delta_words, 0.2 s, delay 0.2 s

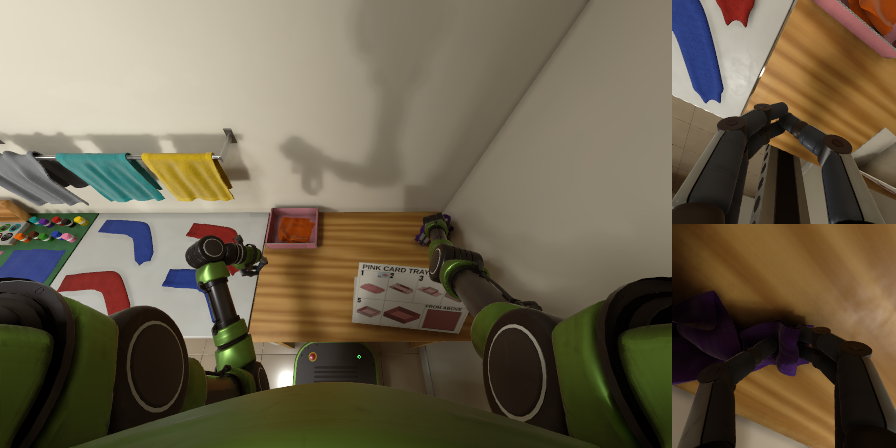R 436 964 528, 1 100 1, -67 1 -74, 18, tips 0 -17 143, 12 18 145, -12 19 145. L -282 759 293, -2 100 5, 91 0 42, 0, tips 0 3 144, 12 -4 146, -12 -4 146. Base. Head 0 57. Camera 981, 0 84 54, 100 0 0

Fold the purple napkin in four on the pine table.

R left 1 down 3 near 3 tipnear 1 close 18t500511497i500490498m500490498 L right 0t500501500i500501500m500500499 B500500500
